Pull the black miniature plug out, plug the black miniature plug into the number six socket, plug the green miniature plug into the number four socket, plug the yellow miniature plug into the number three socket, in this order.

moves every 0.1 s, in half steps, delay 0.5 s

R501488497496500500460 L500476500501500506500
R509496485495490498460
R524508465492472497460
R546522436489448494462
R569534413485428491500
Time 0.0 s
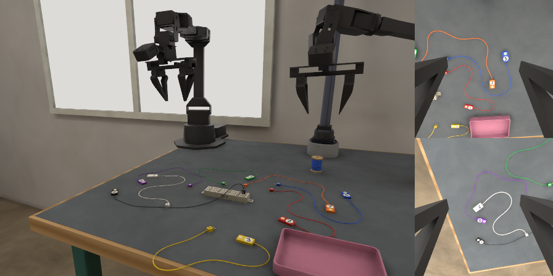C513 R474515429500600502587501451066 L566521399502600500587498450066

R585544395481414491500
R590552386478410490500
R592556383478410490500
R592554381476410491500
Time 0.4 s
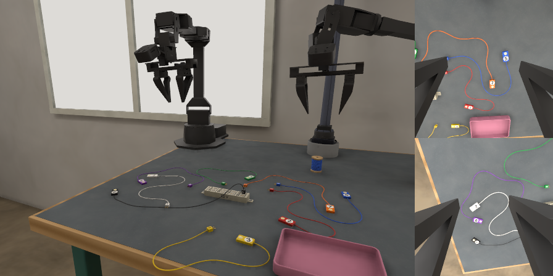C513 R475516427501600501591500458041 L566521399502600500587498450066

R593554378477410493500
R596554377475412493500
R599552378473412494500
R596550381473414492500
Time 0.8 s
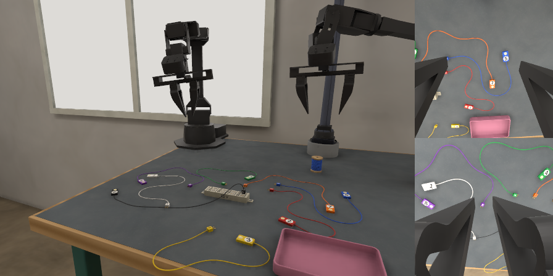C513 R487526412507600496600493503016 L566521399502600500587498450066

R589544389473420492500
R578536400473430494500
R562524418476444495500
R547510438481458495500
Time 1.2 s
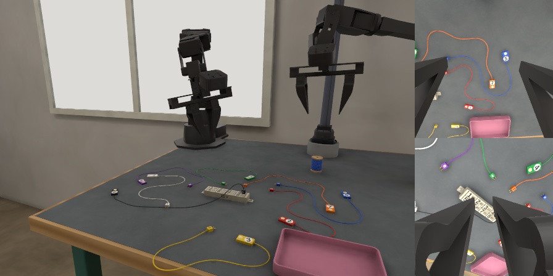C513 R501537394514599492585492552016 L566521399502600500587498450066

R532498458486474498500
hold
R512482482
hold
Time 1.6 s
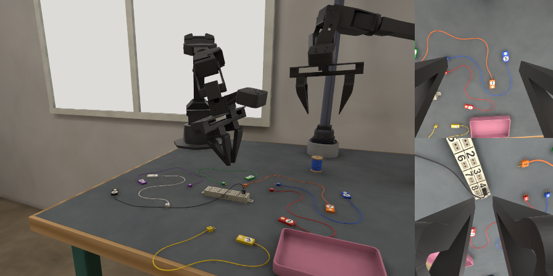C513 R513547379521597489555498584016 L566521399502600500587498450066

hold
R511482495491496500500
R515488504489492505500
R518508516486488508500
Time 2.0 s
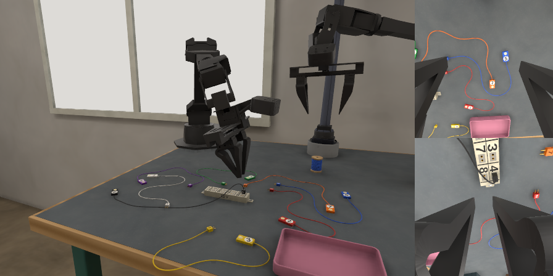C513 R517551374524596488542501591016 L566521399502600500587498450066

R519524522487486510500
R517526519488488507500
R511526510493492503500
R505512502
R503500497
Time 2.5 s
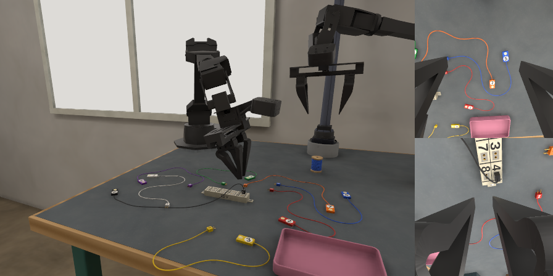C513 R517552373523596487542502591016 L566521399502600500587498450066

hold
R503492497497500499500
hold
hold
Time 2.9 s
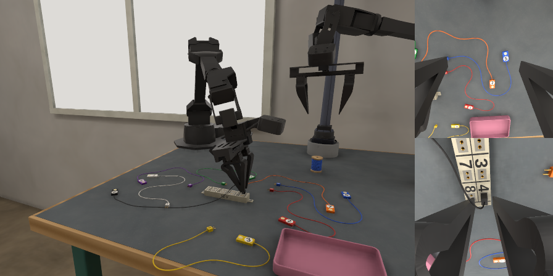C513 R519561377519597486536506593016 L566521399502600500587498450066

R502484495495500498500
R501470493492500497500
R501464493
R501462493
R500462491
hold
R500462491490500498500
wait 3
R503466488493500499500
R504470485
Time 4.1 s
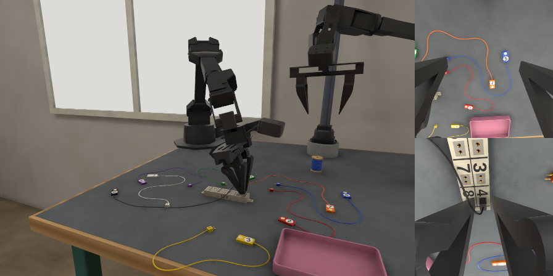C513 R519562378519597485535507593016 L566521399502600500587498450066

R504472485
R506472484493500499500
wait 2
R505476487
hold
R505476487495500498484
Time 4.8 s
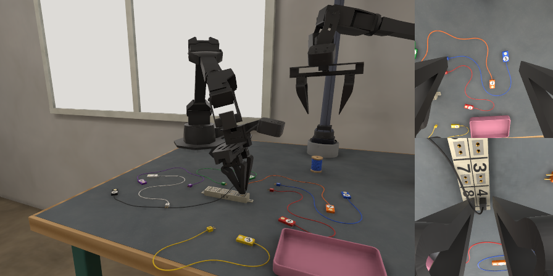C513 R519561377519597485535507593016 L566521399502600500587498450066

hold
hold
hold
hold
hold
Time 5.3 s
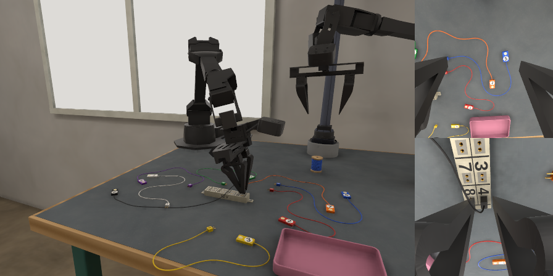C513 R519561377519597485535507593016 L566521399502600500587498450066

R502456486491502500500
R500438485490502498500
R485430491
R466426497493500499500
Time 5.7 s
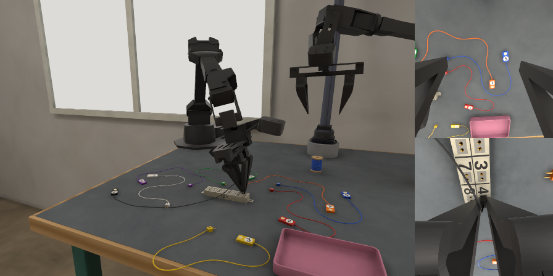C513 R519561377519597485535507593005 L566521399502600500587498450066

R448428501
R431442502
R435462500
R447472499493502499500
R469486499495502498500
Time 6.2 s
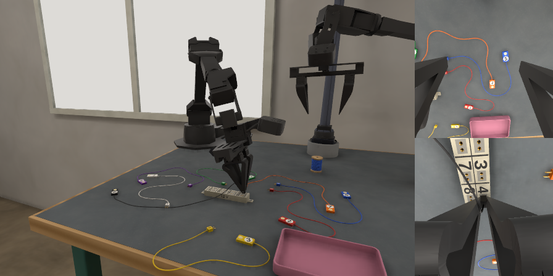C513 R519560377519597486535507593005 L566521399502600500587498450066

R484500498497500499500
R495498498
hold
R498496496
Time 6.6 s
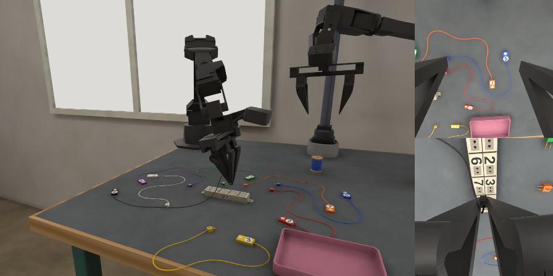C513 R511556379519597486535507593006 L566521399502600500587498450066

hold
hold
R503494497
R507496497
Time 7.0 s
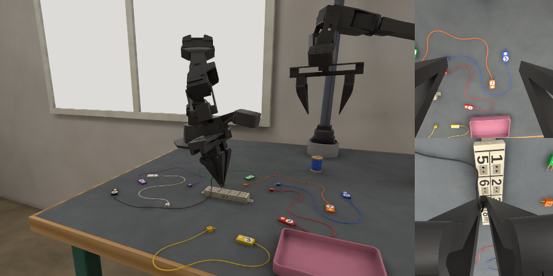C513 R507557379519597486535507593005 L566521399502600500587498450066

R510498498497498497500
R512498497
R512498497
R510498498
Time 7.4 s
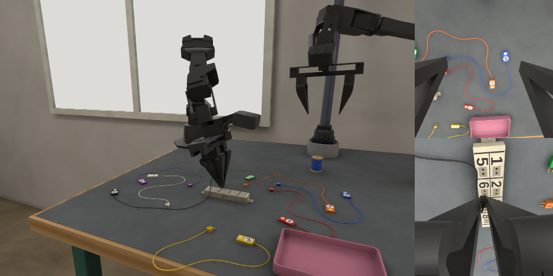C513 R507558379519597486535506593005 L566521399502600500587498450066

R506500499
R505502502500498500500
R503502503
hold
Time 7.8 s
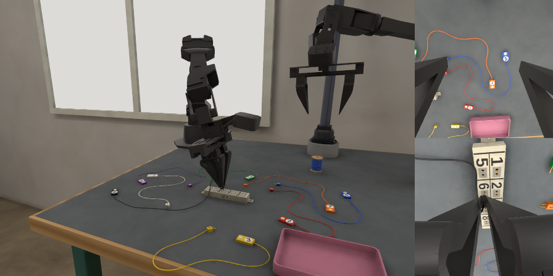C513 R507559379519597486535507593005 L566521399502600500587498450066

hold
R498472495496500500500
R494448487491502500500
R491440484488502499500
R493440484
hold
R496448482
hold
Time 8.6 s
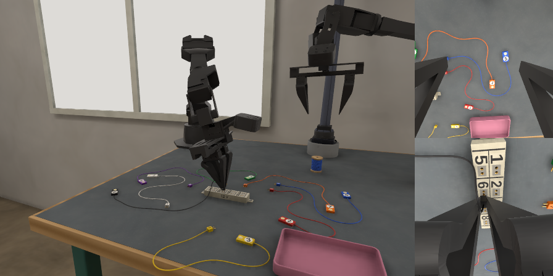C513 R508560379520597485535507593005 L566521399502600500587498450066

hold
R502474490493500499500
R509492496496498500500
R510498498497498499500
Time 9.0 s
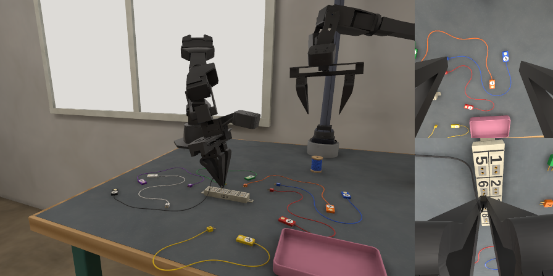C513 R507558379520597485536507593005 L566521399502600500587498450066

R511502500
R509504500498496501500
hold
R507500501498498501500
R506502504500498500500
R506502504
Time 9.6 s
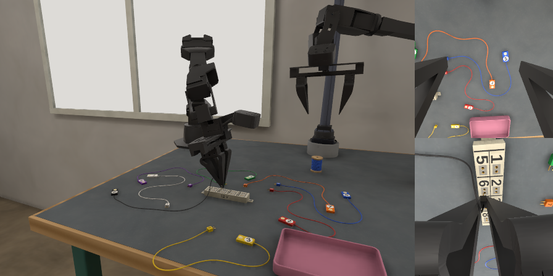C513 R507558379520597485536507593005 L566521399502600500587498450066

hold
hold
hold
R505496496
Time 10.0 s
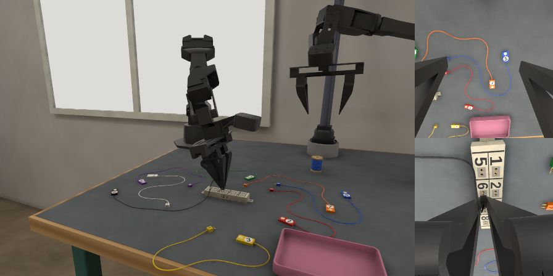C513 R507559379520597485535507593005 L566521399502600500587498450066

R503496492497500499500
R501500493
R502506495499500498500
R502512499500500500500
R503514501502500499500
R502514504
hold
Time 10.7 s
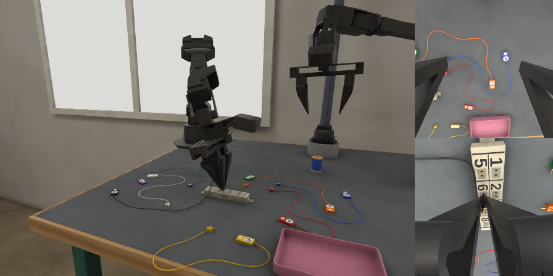C513 R507560379519597485535507593005 L566521399502600500587498450066

hold
R505512507501498502500
R508516508503496501500
R508518508
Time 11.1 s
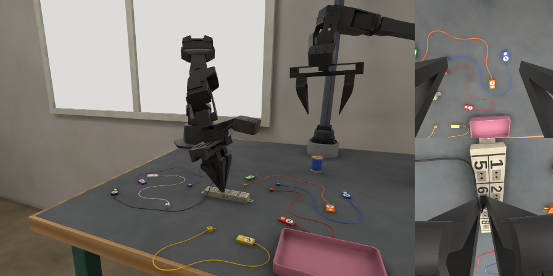C513 R507561379520597486535506593005 L566521399502600500587498450066

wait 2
R506496499498498501500
R505478491495500498510
R504474489493500499509
R504472489
hold
R504468489
R499442487491502500500
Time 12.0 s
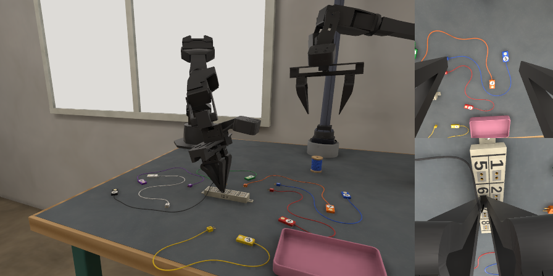C513 R507561379520597486535507593005 L566521399502600500587498450066

R495414489489502496500
R494400511488498479500
R493398534486494458508
R492426556482494445500
R492456565479502442500
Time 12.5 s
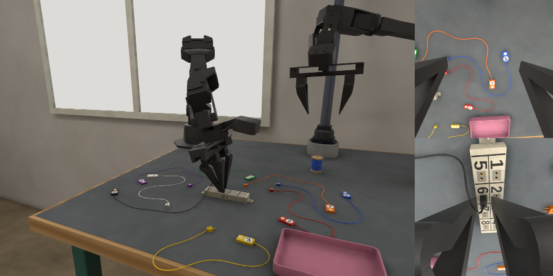C513 R507561379520597486535506593014 L566521399502600500587498450066

R501476561474512446500
R507486556472518456500
R509498546474522466500
R507508536478522475500
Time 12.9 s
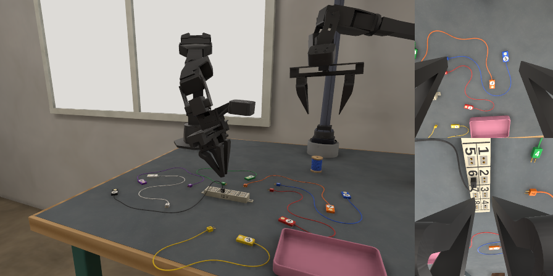C513 R508552383532594485532504595020 L566521399502600500587498450066

R505520526486518484500
R504526518494512492500
R501516508
hold
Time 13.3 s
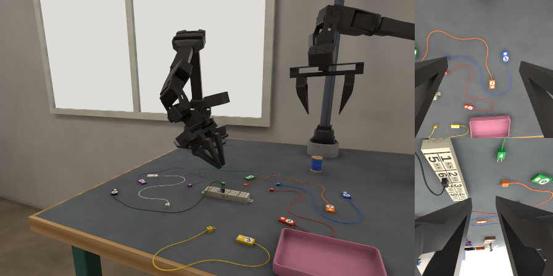C513 R508553394555579475536505593022 L566521399502600500587498450066

R499500498499502498500
R499496498
R498496496
R498504496
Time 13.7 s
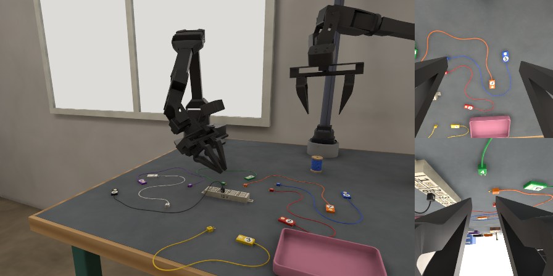C513 R509558399559573466544507590022 L566521399502600500587498450066

R496512495497500499500
R494522496
R492526497497500499500
R492524497499500498500
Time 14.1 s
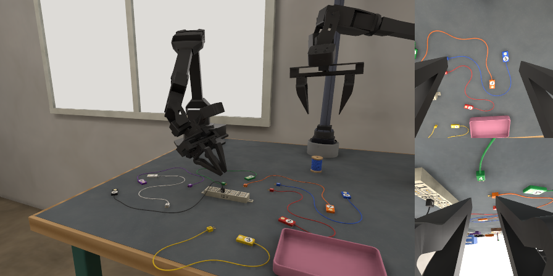C513 R509559399559573466544506589022 L566521399502600500587498450066

R494516496
hold
R495498493
hold
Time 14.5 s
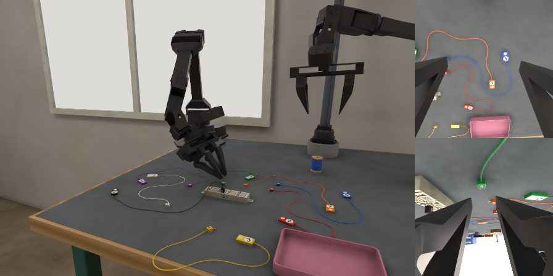C513 R509562399560573466543506590022 L566521399502600500587498450066

hold
R499490487496500500500
R500488485495498498500
hold
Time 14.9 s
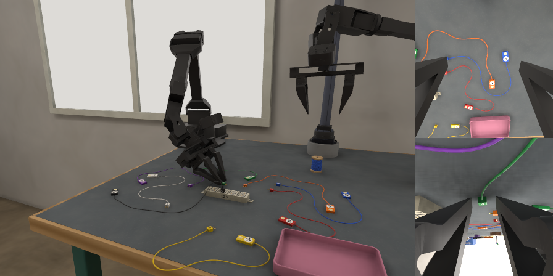C513 R509565399560573467543505590022 L566521399502600500587498450066

R499486483493498499500
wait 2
R500486485
hold
R500486485496500500478
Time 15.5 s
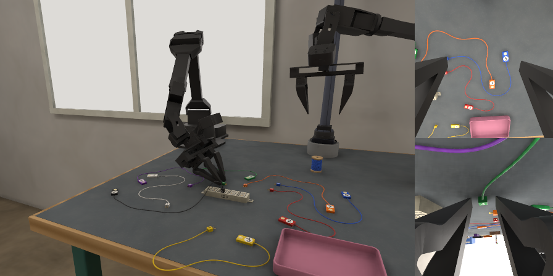C513 R509565399561572467542505590022 L566521399502600500587498450066

hold
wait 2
R501484488
R499464487494500501500
R499444487
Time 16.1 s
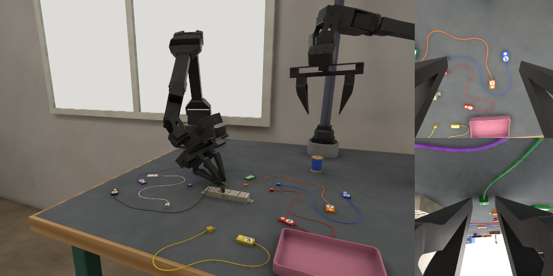C513 R509565399561572467542506591016 L566521399502600500587498450066

R499436487491500500500
R499434483
R499448483
hold
hold
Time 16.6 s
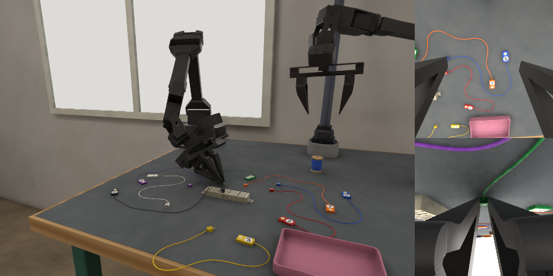C513 R509565399561572467542506591007 L566521399502600500587498450066

hold
R499444483491498504500 L511472491
R503424481493492510500 L523470483
R510424474495472528500 L540468471
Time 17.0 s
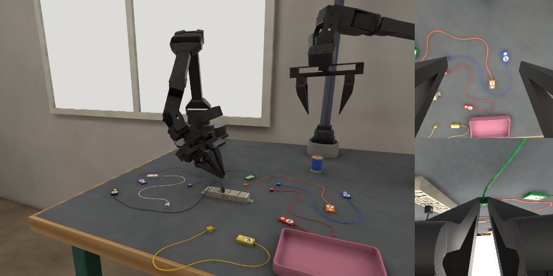C513 R509561399561572467542505591007 L566521399502600500587498450066

R520440467497452547500 L552462464
R529456461493436564500 L557466460
R532468458491430574500 L556470462
R531476456486430576500 L547472468
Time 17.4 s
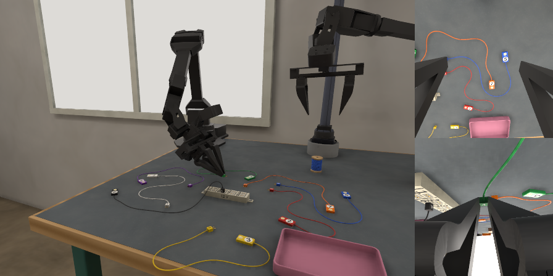C513 R508559399561573468542505591007 L566522399503600500587497450066

R528478455481430576500 L535472476
R527474451475430577500
R528474450471430574500 L512470493
R528476455469430573500
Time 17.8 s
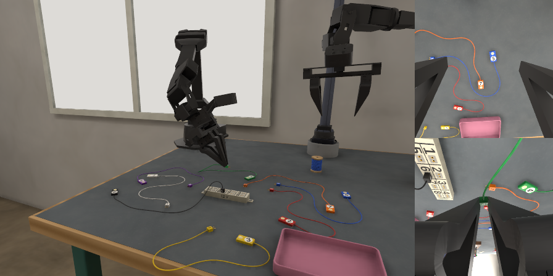C513 R511553396548586481517511598007 L573522394503600500587497450066

R526480460465428570500
R523470459457428567500
R524460456451430563500
R524462461450430559500
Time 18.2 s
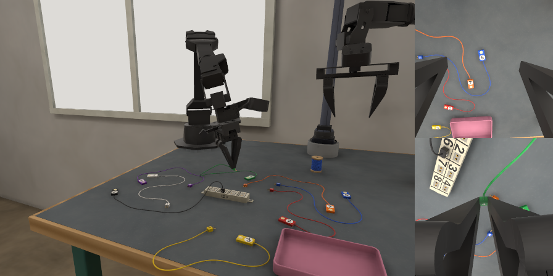C513 R515552390515598487473516595007 L579522391503600500587497450066

R527462462448430556500
R526484469456436548500
R523510477464446538500
R517522484477462523500
